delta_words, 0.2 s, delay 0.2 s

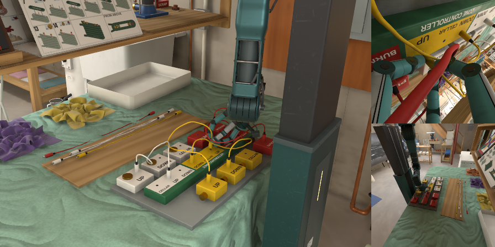R 108 672 1339, -72 64 -26, -57 -77 -28, 13, tips 0 -23 152, 9 5 150, -9 5 149. Base. Camera 1549, 1 42 91, 100 -2 0

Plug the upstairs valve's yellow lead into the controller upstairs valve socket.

R left 2 down 16 tipaway 0 close 13t500499500i488494493m513494492 B500500500
